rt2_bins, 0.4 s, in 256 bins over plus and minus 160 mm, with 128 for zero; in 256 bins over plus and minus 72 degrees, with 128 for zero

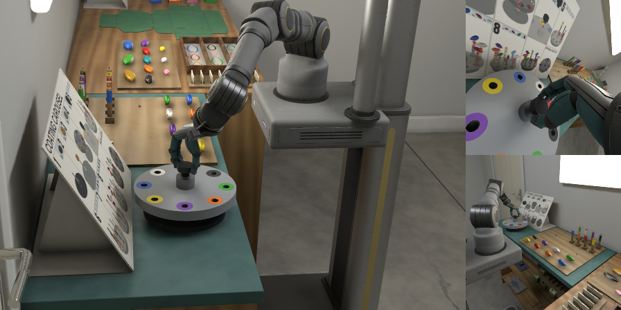R 403 398 112, 0 0 -100, 57 -82 0, 32, tips 9 16 104, 19 62 106, 3 61 105. Base. Camera 529 1759 785, -15 -89 -43, -99 14 5

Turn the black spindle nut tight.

0 127 127 128 128 128 205 117 130 124 129 127 133 128 128 131 128 128 128 128
